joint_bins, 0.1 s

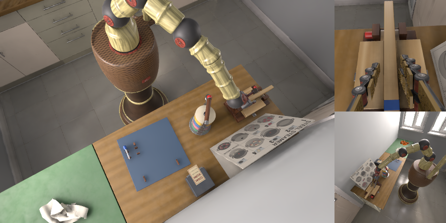R joints -22 43 61 34 68 41 64, 681 438 104, 8 68 -73, 99 -12 0, 38. Torso joints 439. Base. Camera 762 -248 1164, -29 21 -94, 60 80 -1

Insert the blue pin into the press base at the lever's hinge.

130 120 133 131 128 129 127 72 128 128 128 128
